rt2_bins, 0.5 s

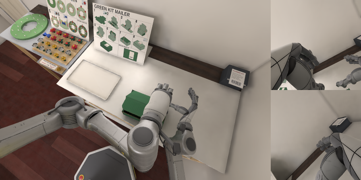R 717 -241 144, 63 75 -21, 77 -64 0, 104, tips 8 -16 129, 25 118 131, 6 119 132, -12 119 129. L 611 -181 259, 43 -2 -90, -90 -12 -42, 49, tips 13 -18 134, 25 -84 136, 7 -84 135, -11 -84 132. Base. Camera 423 -171 728, 35 23 -91, 46 -89 -4

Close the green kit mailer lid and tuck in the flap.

0 152 119 77 107 147 117 0 128 128 128 128 128 128 128 128 128 128 128 128 102 123 93 128 128 116 135 128 128 128 128 128 128 128 128 128 128 128 128 128 128 128
